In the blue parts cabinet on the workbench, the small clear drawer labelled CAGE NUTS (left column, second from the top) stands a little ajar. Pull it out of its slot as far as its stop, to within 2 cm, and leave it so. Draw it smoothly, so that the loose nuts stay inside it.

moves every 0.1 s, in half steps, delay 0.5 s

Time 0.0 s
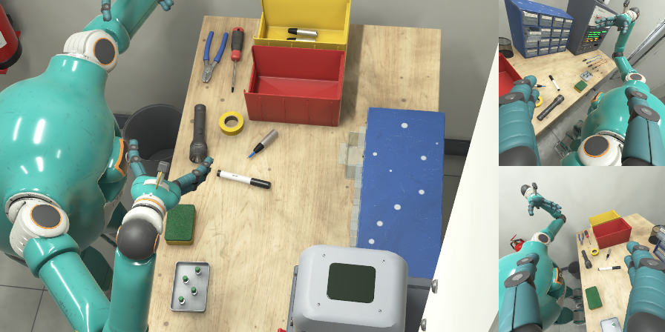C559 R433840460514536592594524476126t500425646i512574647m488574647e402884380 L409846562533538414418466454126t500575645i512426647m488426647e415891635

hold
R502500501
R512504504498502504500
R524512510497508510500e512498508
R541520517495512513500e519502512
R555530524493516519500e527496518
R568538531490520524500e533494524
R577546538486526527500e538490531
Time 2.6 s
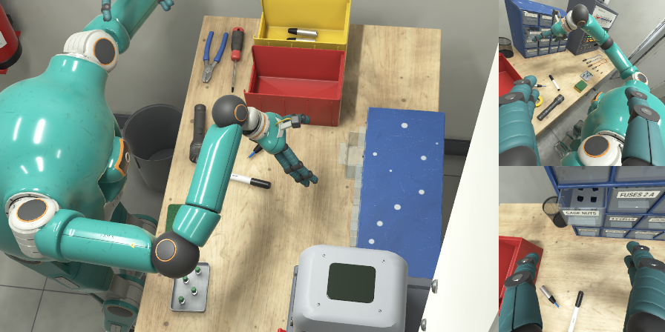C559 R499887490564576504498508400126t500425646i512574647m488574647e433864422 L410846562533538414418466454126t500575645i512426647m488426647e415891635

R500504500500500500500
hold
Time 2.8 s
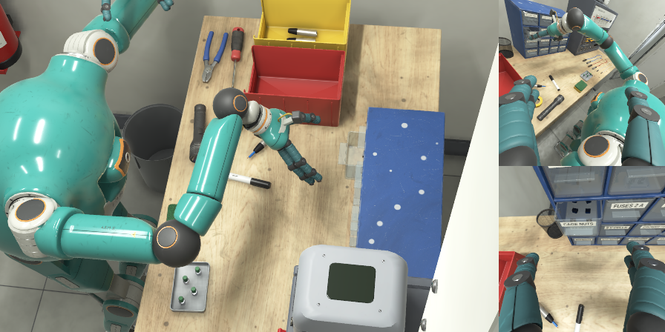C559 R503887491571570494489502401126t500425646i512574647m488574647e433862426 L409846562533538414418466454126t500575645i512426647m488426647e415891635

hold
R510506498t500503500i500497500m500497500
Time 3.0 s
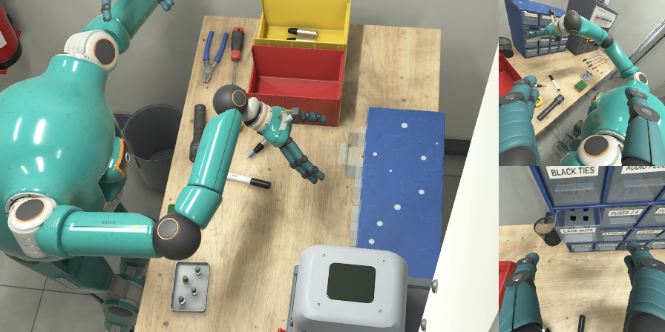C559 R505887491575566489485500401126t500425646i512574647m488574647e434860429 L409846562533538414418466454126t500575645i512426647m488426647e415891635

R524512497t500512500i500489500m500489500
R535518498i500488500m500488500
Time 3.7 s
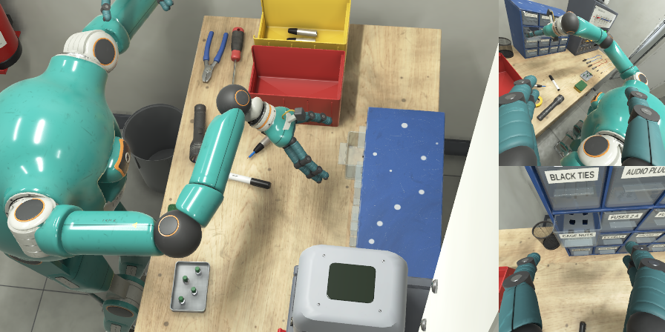C559 R508888491575564488484500401123t500429646i512569647m488569647e434861430 L409846562533538414418466454126t500575645i512426647m488426647e415891635

R520510497i500496500m500496500
R513508498t500507500i500493500m500493500
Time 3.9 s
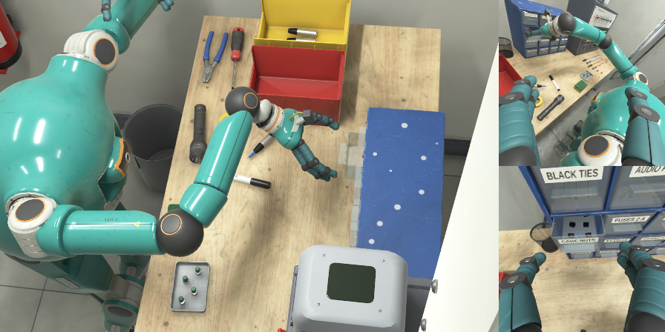C559 R512890490575564488484500401109t500437646i512563647m488563647e435863431 L409846562533538414418466454126t500575645i512426647m488426647e415891635

R508504497t500509500i500489500m500489500
R506502501t500509500i500489500m500489500
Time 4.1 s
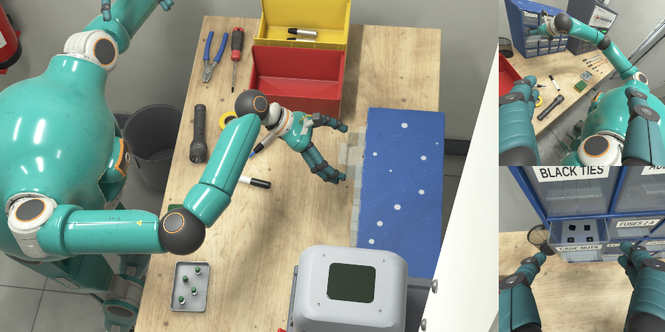C559 R517892490575565488484500401110t500436646i512563647m488563647e436864433 L409846562533538414418466454126t500575645i512426647m488426647e415891635

Rt500505500i500496500m500496500
R501502498t500494500i500496500m500496500
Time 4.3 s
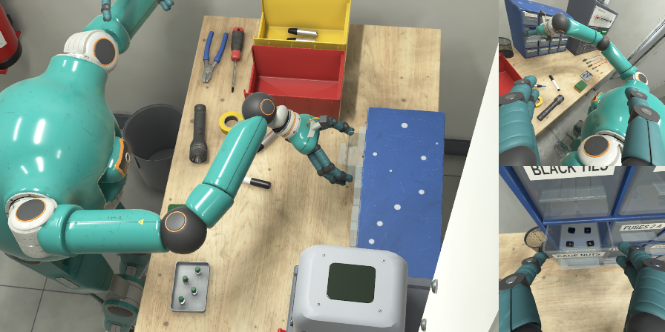C559 R520894489575565488484500401106t500437646i512561647m488561647e436865434 L409846562533538414418466454126t500575645i512426647m488426647e415891635

Rt500498500i500499500m500498500
Rt500504501i500495500m500495500
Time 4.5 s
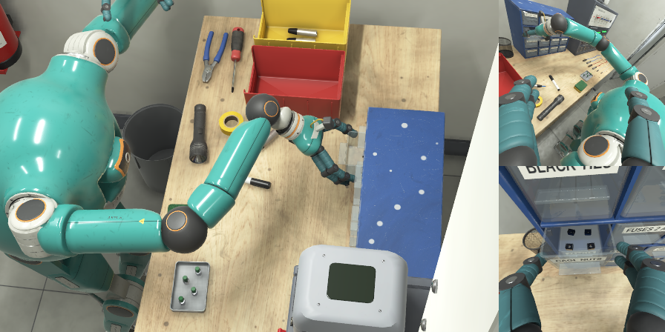C559 R522895489575564488484500401100t500440646i512558647m488558647e436866434 L409846562533538414418466454126t500575645i512426647m488426647e415891635

Rt500511501i500493500m500493500
R495500502i500493500m500493500
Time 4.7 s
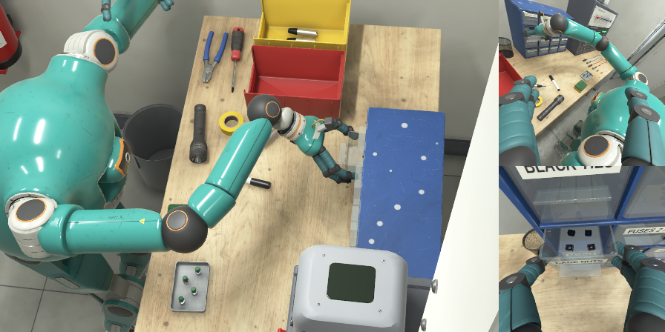C559 R522895489575564488484500401087t500446646i512550647m488550647e436866435 L409846562533538414418466454126t500575645i512426647m488426647e415891635

R488500501t500513499i500489499m500489499
R480500503m500488499
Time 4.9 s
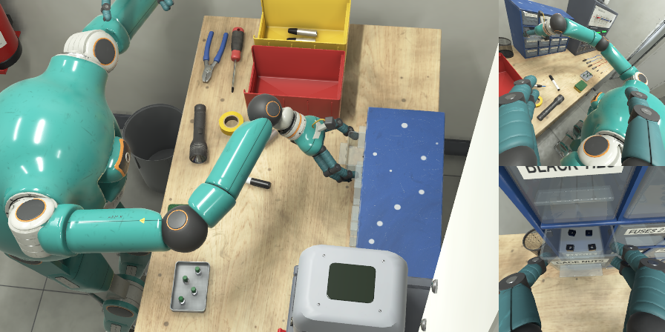C559 R522895489576564488484500401088t500445646i512550647m488550647e436866435 L409846562533538414418466454126t500575645i512426647m488426647e415891635

R473500504t500512500
R465500507m500489500
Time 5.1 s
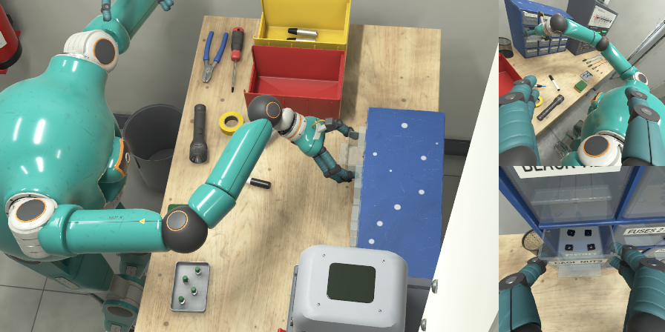C559 R522896489576564488484500401088t500443646i512548647m488548647e436866435 L409846562533538414418466454126t500575645i512426647m488426647e415891635

R460500508
R455500508
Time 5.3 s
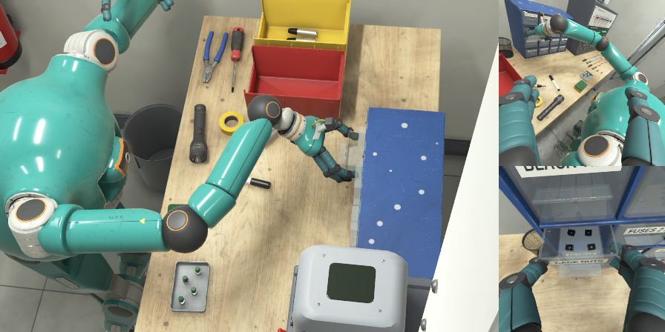C559 R522896489576564488484500401085t500445646i512548647m488548647e436866435 L409846562533538414418466454126t500575645i512426647m488426647e415891635

R455500508
R462500507
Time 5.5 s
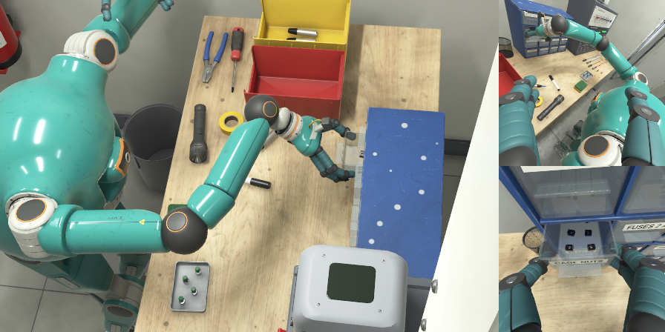C559 R520896489576564488484500401084t500446646i512547647m488547647e436866434 L409846562533538414418466454126t500575645i512426647m488426647e415891635

R467500508
R472500506
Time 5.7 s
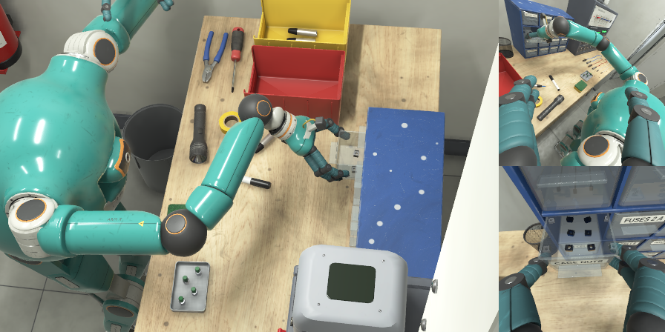C559 R516896490576564487484500401084t500445645i512547646m488547646e436866432 L409846562533538414418466454126t500575645i512426647m488426647e415891635

R479500505
R485500503
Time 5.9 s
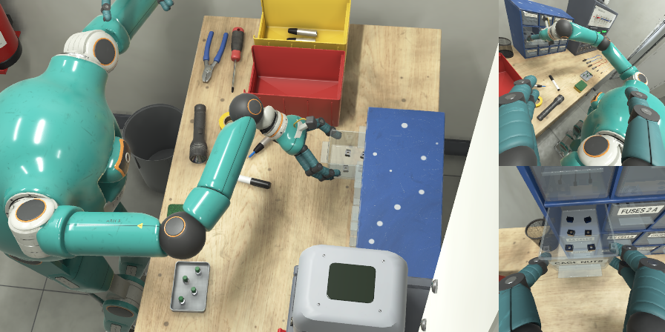C559 R511896491576564487484500401084t500445645i512547646m488547647e435865431 L409846562533538414418466454126t500575645i512426647m488426647e415891635

R487500502
R491500504
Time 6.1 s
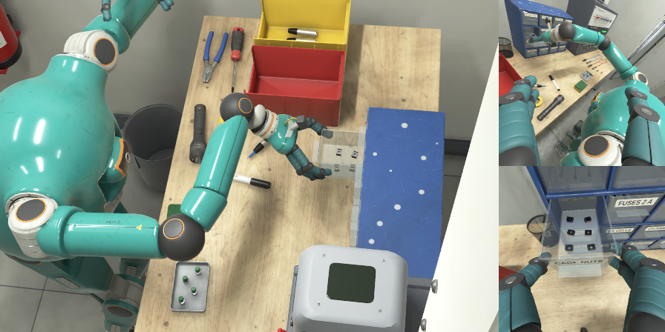C559 R507895491576564487484500401084t500446645i512547646m488547647e435865430 L409846562533538414418466454126t500575645i512426647m488426647e415891635

R494500503
hold
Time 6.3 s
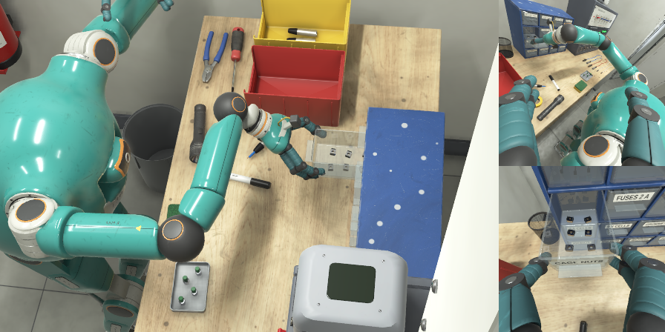C559 R504895492576564487484500401084t500446646i512547646m488547647e435865429 L409846562533538414418466454126t500575645i512426647m488426647e415891635

hold
R496500503t500510501i500491500m500491500
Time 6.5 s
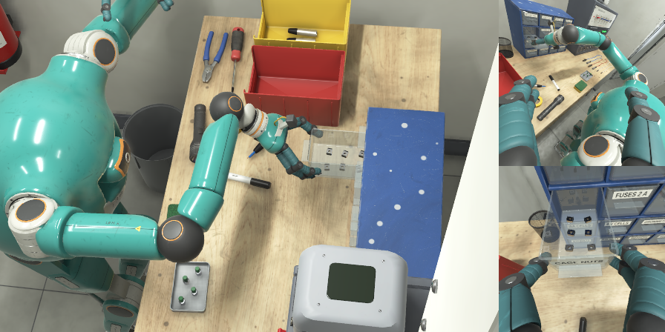C559 R502895492576564487484500401084t500446646i512547646m488547647e435865429 L409846562533538414418466454126t500575645i512426647m488426647e415891635

Rt500504500i500496500m500496500
Rt500499500i500501500m500501500
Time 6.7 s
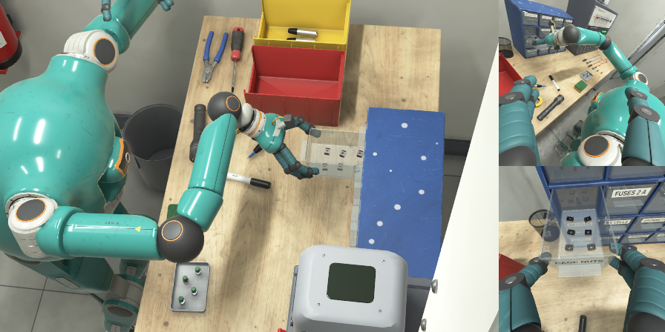C559 R501895492576564487484500401084t500446646i512547646m488547647e435864429 L410846562533538414418466454126t500575645i512426647m488426647e415891635

R495500502t500498500i500502500m500502500
R487500502t500497500i500503500m500503500
R480498503t500496500i500504500m500504500
R465490507t500492500i500511500m500511500
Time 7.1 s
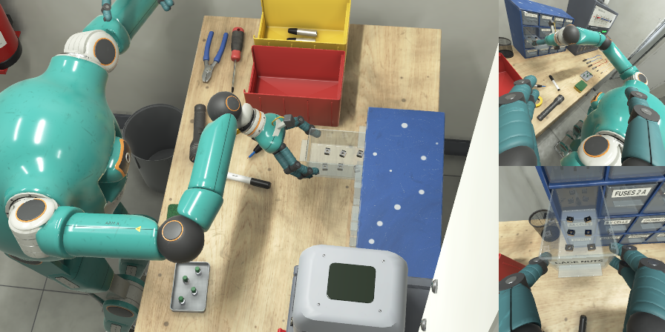C559 R501895492576564487484500401085t500446646i512547647m488547647e435864429 L410846562533538414418466454126t500575645i512426647m488426647e415891635

R450482510t500484499i500518500m500518500
R435472512t500484500i500520500m500520500
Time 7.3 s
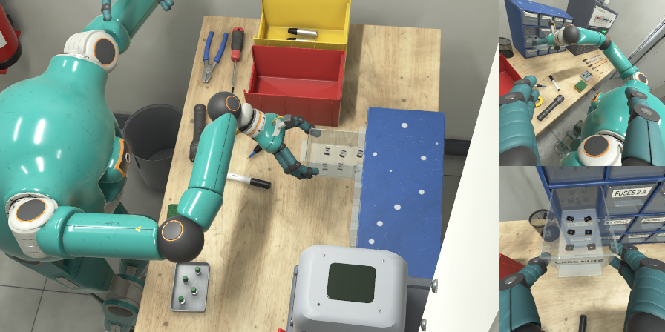C559 R501895493576564488484500401088t500444645i512549646m488549647e435864429 L410846562533538414418466454126t500575645i512426647m488426647e415891635

R428466512
R435466512e488454505
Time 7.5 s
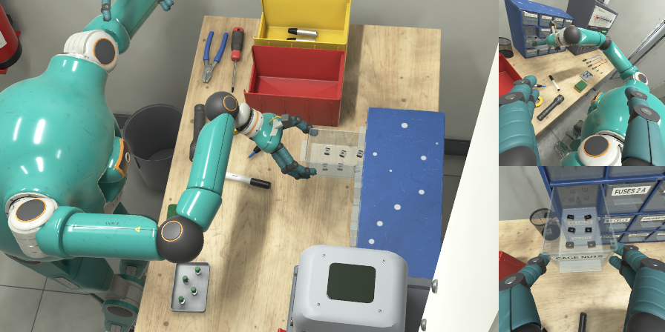C559 R499895493576564488484500401090t500443646i512550647m488550647e435864428 L409846562533538414418466454126t500575645i512426647m488426647e415891635

R445470510i500502500e481436506
R461478505t500501500e482446504
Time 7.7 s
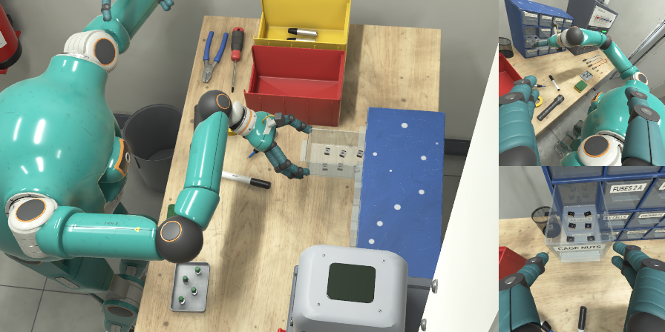C559 R495894494576564488484500401101t500438646i512556647m488556647e434864428 L410846562533538414418466454126t500575645i512426647m488426647e415891635

R476486503e487466502
R490494502
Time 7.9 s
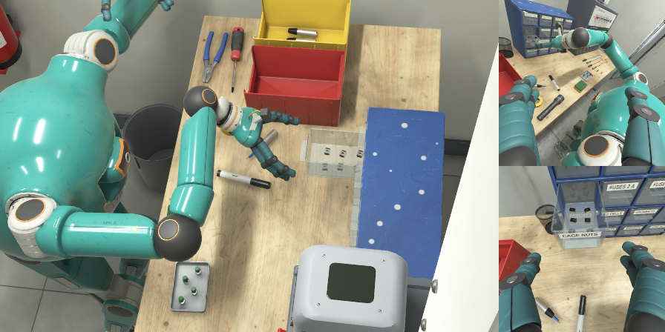C559 R487890495576564488484500401126t500426645i512570647m488571647e434861428 L409846562533538414418466454126t500575645i512426647m488426647e415891635

R497498501502500501500
hold
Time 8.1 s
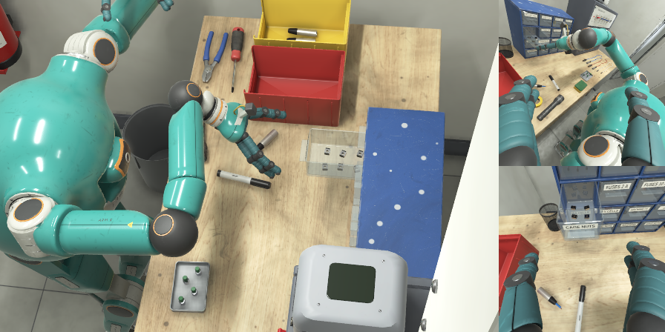C559 R479886496576564488484500401126t500424646i512574647m488574647e431853429 L409846562533538414418466454126t500575645i512426647m488426647e415891635

hold
hold
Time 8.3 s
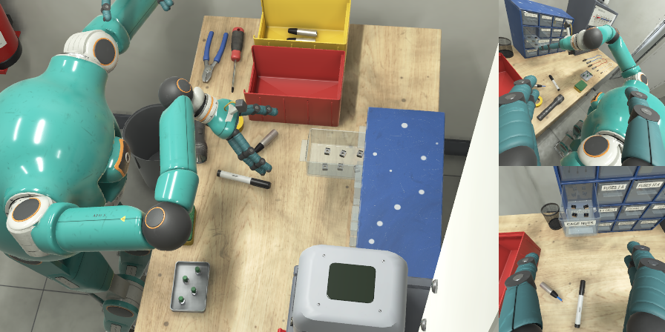C559 R477885496576564487484500401126t500425646i512574647m488574647e431851429 L409846562533538414418466454126t500575645i512426647m488426647e415891635

hold
hold
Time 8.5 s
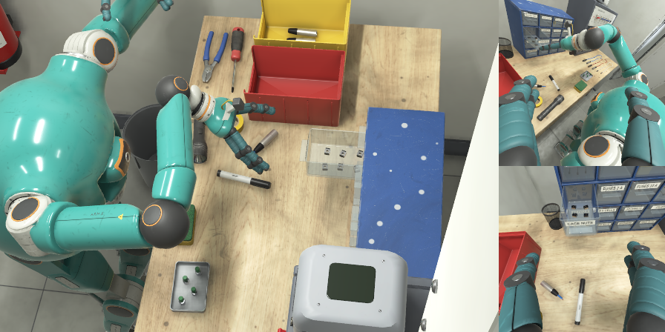C559 R476884497576564487484500401126t500425646i512574647m488574647e430848429 L409846562533538414418466454126t500575645i512426647m488426647e415890635

hold
hold
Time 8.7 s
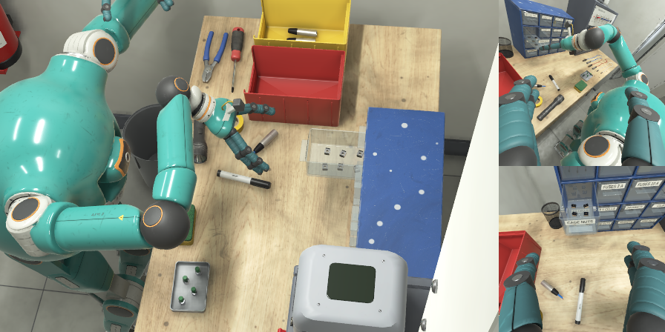C559 R476884497576564488484500401126t500425646i512574647m488574647e430849429 L410846562533538414418466454126t500575645i512426647m488426647e415891635

hold
hold
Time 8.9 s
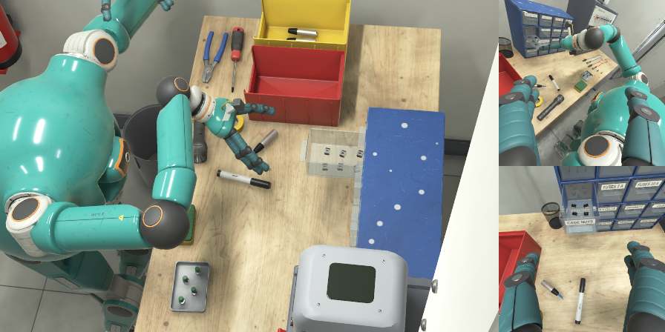C559 R476884497576564488484500401126t500425646i512574647m488574647e430849429 L409846562533538414418466454126t500575645i512426647m488426647e415891635

hold
hold
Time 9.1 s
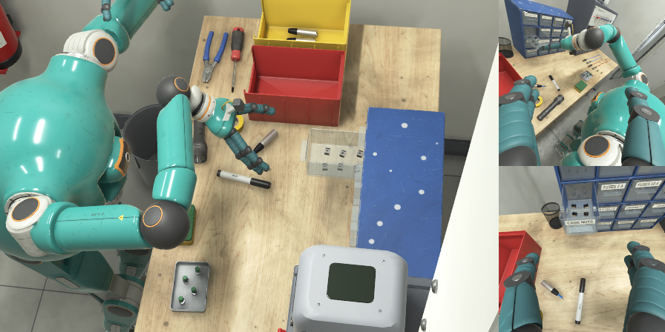C559 R476884497576564488484500401126t500425646i512574647m488574647e430849429 L409846562533538414418466454126t500575645i512426647m488426647e415891635

hold
hold
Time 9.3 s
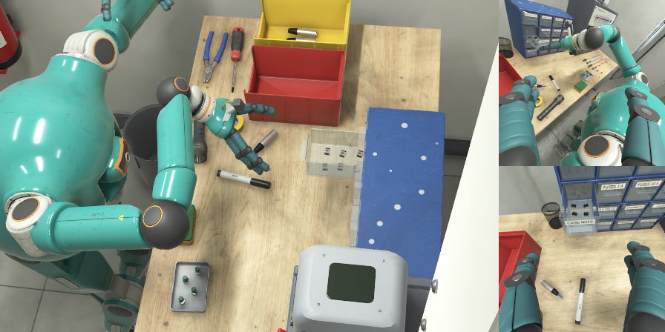C559 R476884497576564488484500401126t500425646i512574647m488574647e430849429 L409846562533538414418466454126t500575645i512426647m488426647e415891635

done
